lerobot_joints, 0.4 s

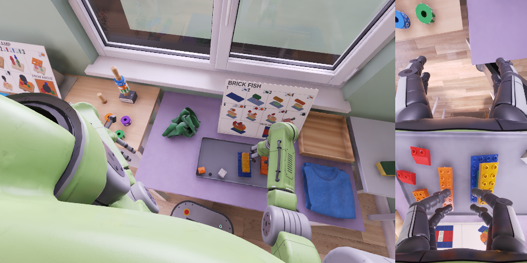R joints -6 -13 46 57 36 -109 -62, 466 -154 80, -1 1 -100, -23 97 1, 38, tips 18 -27 146, 18 27 147, -18 26 146, -18 -27 146. L joints 58 -47 75 77 48 -132 80, 234 445 197, 0 0 -100, 0 -100 0, 126, tips 18 74 147, 18 -74 147, -18 -74 147, -18 74 147. Torso joints 829. Base. Camera 91 23 896, 43 16 -89, 35 -94 0
{"right_j1.pos": -6.0, "right_j2.pos": -13.0, "right_j3.pos": 45.7, "right_j4.pos": 57.0, "right_j5.pos": 35.8, "right_j6.pos": -109.4, "right_j7.pos": -62.1, "right_grip.pos": 30, "right_thumb_x.pos": 18.3, "right_thumb_y.pos": -26.6, "right_thumb_z.pos": 146.4, "right_index_x.pos": 18.4, "right_index_y.pos": 27.0, "right_index_z.pos": 146.7, "right_middle_x.pos": -18.4, "right_middle_y.pos": 26.4, "right_middle_z.pos": 146.3, "right_ring_x.pos": -18.4, "right_ring_y.pos": -26.5, "right_ring_z.pos": 146.4, "left_j1.pos": 58.2, "left_j2.pos": -47.3, "left_j3.pos": 74.8, "left_j4.pos": 76.7, "left_j5.pos": 48.0, "left_j6.pos": -131.6, "left_j7.pos": 79.8, "left_grip.pos": 100, "left_thumb_x.pos": 18.5, "left_thumb_y.pos": 74.0, "left_thumb_z.pos": 146.6, "left_index_x.pos": 18.4, "left_index_y.pos": -74.1, "left_index_z.pos": 146.5, "left_middle_x.pos": -18.4, "left_middle_y.pos": -74.1, "left_middle_z.pos": 146.5, "left_ring_x.pos": -18.4, "left_ring_y.pos": 74.1, "left_ring_z.pos": 146.5, "t1.pos": 828.6, "forward.pos": 0.0, "left.pos": 0.0, "turn_left.pos": 0.0}

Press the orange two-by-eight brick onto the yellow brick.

{"right_j1.pos": -1.2, "right_j2.pos": -8.9, "right_j3.pos": 41.1, "right_j4.pos": 54.0, "right_j5.pos": 32.9, "right_j6.pos": -104.3, "right_j7.pos": -68.0, "right_grip.pos": 30, "right_thumb_x.pos": 18.3, "right_thumb_y.pos": -26.4, "right_thumb_z.pos": 146.3, "right_index_x.pos": 18.4, "right_index_y.pos": 26.9, "right_index_z.pos": 146.6, "right_middle_x.pos": -18.4, "right_middle_y.pos": 27.5, "right_middle_z.pos": 146.3, "right_ring_x.pos": -18.4, "right_ring_y.pos": -27.1, "right_ring_z.pos": 146.9, "left_j1.pos": 58.3, "left_j2.pos": -47.3, "left_j3.pos": 74.7, "left_j4.pos": 76.8, "left_j5.pos": 48.0, "left_j6.pos": -131.5, "left_j7.pos": 79.7, "left_grip.pos": 100, "left_thumb_x.pos": 18.5, "left_thumb_y.pos": 74.0, "left_thumb_z.pos": 146.6, "left_index_x.pos": 18.4, "left_index_y.pos": -74.1, "left_index_z.pos": 146.5, "left_middle_x.pos": -18.4, "left_middle_y.pos": -74.1, "left_middle_z.pos": 146.5, "left_ring_x.pos": -18.4, "left_ring_y.pos": 74.1, "left_ring_z.pos": 146.5, "t1.pos": 828.7, "forward.pos": 0.0, "left.pos": -0.2, "turn_left.pos": 0.0}
